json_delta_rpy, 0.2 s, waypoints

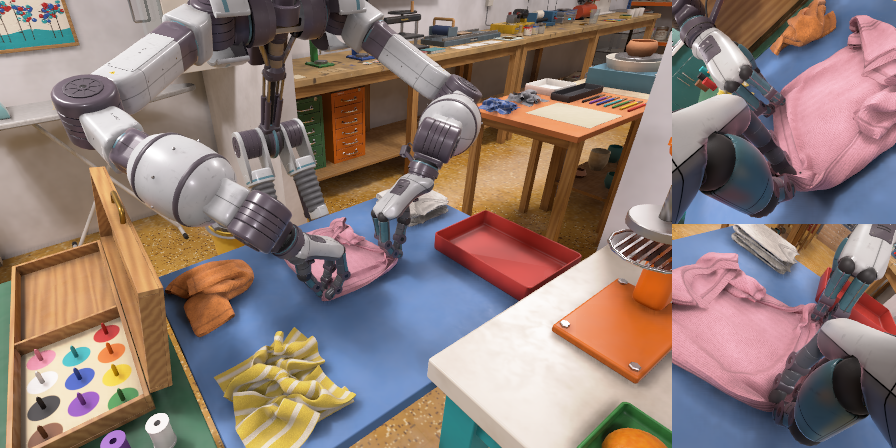R 709 -293 21, -1 1 -100, 1 100 1, 0, tips 23 55 150, 34 68 154, 6 66 153. L 718 -100 53, 13 0 -99, -3 100 0, 0, tips 22 -55 152, 30 -71 156, 6 -64 153. Base. Camera 1302 -621 585, -73 46 -51, 55 83 -5

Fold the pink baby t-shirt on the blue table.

{"right": {"position": {"x": -1.0, "y": -0.2, "z": 4.4}, "rotation": {"roll": -0.5, "pitch": -1.5, "yaw": 0.3}, "thumb": {"thumb_x": 2.8, "thumb_y": 26.4, "thumb_z": -12.9}, "index": {"index_x": -4.6, "index_y": -21.6, "index_z": -9.7}, "middle": {"middle_x": 0.2, "middle_y": -7.5, "middle_z": -3.7}}, "left": {"position": {"x": -0.5, "y": 2.0, "z": 3.5}, "rotation": {"roll": 0.0, "pitch": -0.2, "yaw": 0.0}, "thumb": {"thumb_x": 3.7, "thumb_y": -29.4, "thumb_z": -14.6}, "index": {"index_x": -1.4, "index_y": 27.8, "index_z": -12.8}, "middle": {"middle_x": 0.3, "middle_y": 9.0, "middle_z": -4.9}}}
